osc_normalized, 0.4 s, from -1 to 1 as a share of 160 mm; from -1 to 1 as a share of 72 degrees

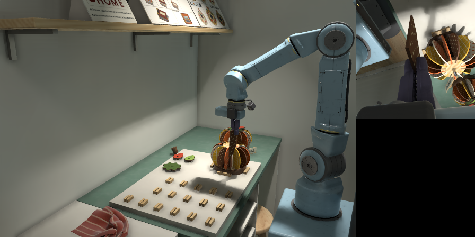R 361 21 238, 0 1 -100, 99 -16 0, 2. Base. Camera 47 1084 581, 45 -86 -26, -89 -46 0

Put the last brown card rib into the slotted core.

[0.079, -0.671, 0.004, -0.001, -0.001, -0.079, 1.00, 0.000, 0.000, 0.000]
